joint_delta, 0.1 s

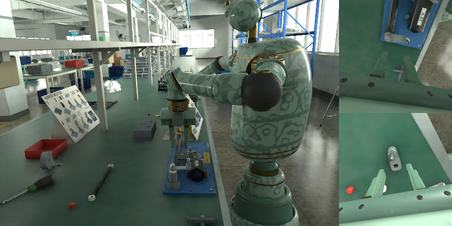R joints 95 81 -127 49 140 -72 97, 329 -727 42, 2 2 -100, -89 45 -1, 46. L joints 93 78 -86 129 123 -108 -5, 367 330 181, 0 -2 -100, -100 1 0, 33. Torso joints 318. Base. Camera 317 1162 500, 9 -96 -25, -100 -9 -4

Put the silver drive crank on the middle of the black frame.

R371479596463514531461500 B500500500
